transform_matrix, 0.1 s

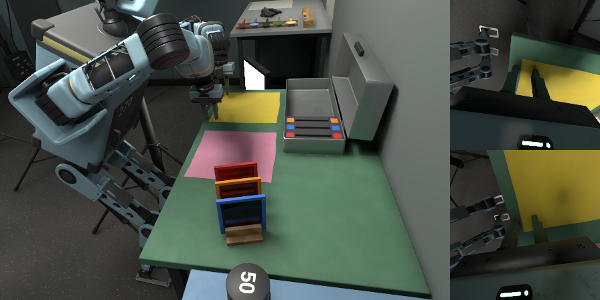R 368 80 14, 2 14 -99, 100 0 2, 27. L 370 283 14, 2 -13 -99, 100 -1 3, 27. Base. Camera 656 -838 542, -21 78 -58, 98 20 -9
right matrix: 0.000 1.000 0.023 0.368 0.990 -0.003 0.142 0.080 0.142 0.023 -0.990 0.014; gripper: 0.027
left matrix: 0.014 1.000 0.024 0.370 0.991 -0.011 -0.131 0.283 -0.131 0.026 -0.991 0.014; gripper: 0.027
base: 0.000 0.000 0.000

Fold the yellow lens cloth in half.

right matrix: 0.000 1.000 0.021 0.368 0.990 -0.003 0.141 0.080 0.141 0.021 -0.990 0.013
left matrix: 0.014 1.000 0.019 0.370 0.991 -0.011 -0.132 0.283 -0.132 0.021 -0.991 0.010
